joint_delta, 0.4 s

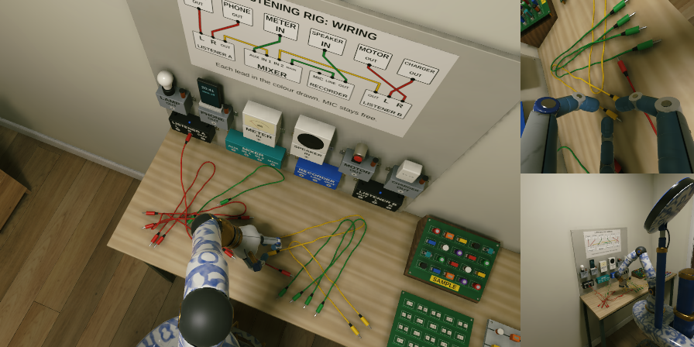R joints 9 22 30 126 115 -58 131, 458 -42 69, 21 -60 -77, -36 69 -63, 26, tips 0 -21 132, 18 10 132, -18 10 132. Torso joints 461. Base. Camera 199 -103 1282, 35 13 -93, 38 -92 1

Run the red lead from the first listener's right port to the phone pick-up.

R561535472466573506593500t500500500i500500500m501500500 B500500500
